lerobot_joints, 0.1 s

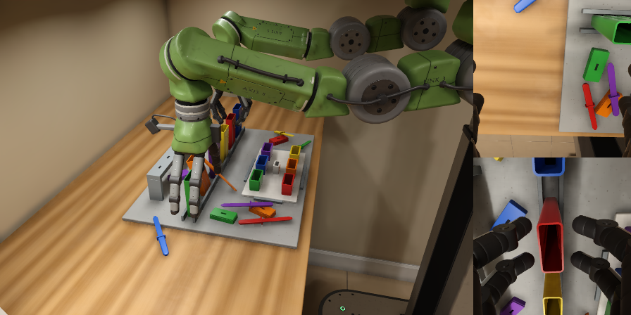R joints -8 1 67 32 137 124 -35, 558 -129 105, 0 0 -100, -100 0 0, 34, tips 18 -25 147, 18 25 146, -18 25 146, -18 -25 146. L joints 12 -10 78 38 130 135 -152, 517 289 141, 0 0 -100, 0 -100 0, 126, tips 18 74 147, 18 -74 147, -18 -74 147, -18 74 147. Torso joints 813. Base. Camera 297 865 549, 21 -85 -49, -97 -24 0
{"right_j1.pos": -8.2, "right_j2.pos": 1.1, "right_j3.pos": 67.0, "right_j4.pos": 31.6, "right_j5.pos": 136.9, "right_j6.pos": 123.7, "right_j7.pos": -34.7, "right_grip.pos": 27, "right_thumb_x.pos": 18.4, "right_thumb_y.pos": -24.7, "right_thumb_z.pos": 146.6, "right_index_x.pos": 18.4, "right_index_y.pos": 25.5, "right_index_z.pos": 146.3, "right_middle_x.pos": -18.4, "right_middle_y.pos": 25.4, "right_middle_z.pos": 146.4, "right_ring_x.pos": -18.4, "right_ring_y.pos": -25.5, "right_ring_z.pos": 146.3, "left_j1.pos": 11.9, "left_j2.pos": -9.9, "left_j3.pos": 77.6, "left_j4.pos": 38.5, "left_j5.pos": 129.7, "left_j6.pos": 134.9, "left_j7.pos": -152.2, "left_grip.pos": 100, "left_thumb_x.pos": 18.4, "left_thumb_y.pos": 74.0, "left_thumb_z.pos": 146.6, "left_index_x.pos": 18.4, "left_index_y.pos": -74.1, "left_index_z.pos": 146.5, "left_middle_x.pos": -18.4, "left_middle_y.pos": -74.1, "left_middle_z.pos": 146.5, "left_ring_x.pos": -18.4, "left_ring_y.pos": 74.1, "left_ring_z.pos": 146.5, "t1.pos": 813.3, "forward.pos": 0.0, "left.pos": 0.0, "turn_left.pos": 0.0}

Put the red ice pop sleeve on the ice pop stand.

{"right_j1.pos": -8.1, "right_j2.pos": 1.0, "right_j3.pos": 67.1, "right_j4.pos": 31.7, "right_j5.pos": 136.9, "right_j6.pos": 123.7, "right_j7.pos": -34.8, "right_grip.pos": 27, "right_thumb_x.pos": 18.4, "right_thumb_y.pos": -24.7, "right_thumb_z.pos": 146.7, "right_index_x.pos": 18.4, "right_index_y.pos": 25.8, "right_index_z.pos": 146.4, "right_middle_x.pos": -18.4, "right_middle_y.pos": 26.0, "right_middle_z.pos": 146.5, "right_ring_x.pos": -18.4, "right_ring_y.pos": -26.0, "right_ring_z.pos": 146.4, "left_j1.pos": 11.9, "left_j2.pos": -9.8, "left_j3.pos": 77.6, "left_j4.pos": 38.5, "left_j5.pos": 129.7, "left_j6.pos": 134.9, "left_j7.pos": -152.2, "left_grip.pos": 100, "left_thumb_x.pos": 18.4, "left_thumb_y.pos": 74.0, "left_thumb_z.pos": 146.6, "left_index_x.pos": 18.4, "left_index_y.pos": -74.1, "left_index_z.pos": 146.5, "left_middle_x.pos": -18.4, "left_middle_y.pos": -74.1, "left_middle_z.pos": 146.5, "left_ring_x.pos": -18.4, "left_ring_y.pos": 74.1, "left_ring_z.pos": 146.5, "t1.pos": 813.3, "forward.pos": 0.2, "left.pos": -0.1, "turn_left.pos": 0.0}
